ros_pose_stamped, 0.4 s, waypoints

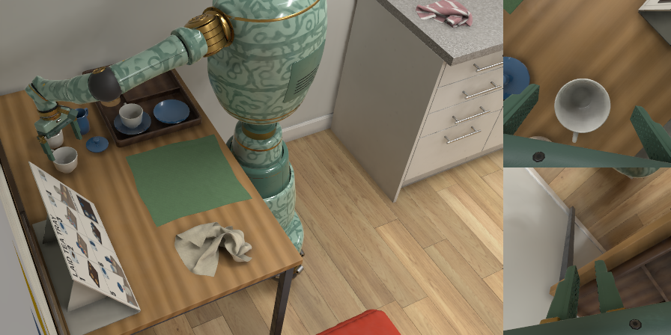R 331 -101 889, 20 17 -96, -65 76 0, 20. L 342 578 874, -25 -2 -97, -9 100 0, 108. Base. Camera -918 1353 2301, 39 -56 -73, -78 -62 6
right_pose: {position: {x: 0.3312, y: -0.1006, z: 0.8889}, orientation: {x: -0.343, y: 0.930, z: 0.046, w: 0.124}}
right_gripper: {position: 0.0200}
left_pose: {position: {x: 0.3419, y: 0.5777, z: 0.8740}, orientation: {x: 0.044, y: -0.991, z: 0.005, w: 0.125}}
left_gripper: {position: 0.1082}
base: {forward: 0.0000, left: 0.0000, turn_left: 0.000}

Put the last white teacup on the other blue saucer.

right_pose: {position: {x: 0.3311, y: -0.1005, z: 0.8889}, orientation: {x: -0.343, y: 0.930, z: 0.046, w: 0.124}}
left_pose: {position: {x: 0.3546, y: 0.5770, z: 0.8177}, orientation: {x: 0.043, y: -0.991, z: 0.004, w: 0.124}}
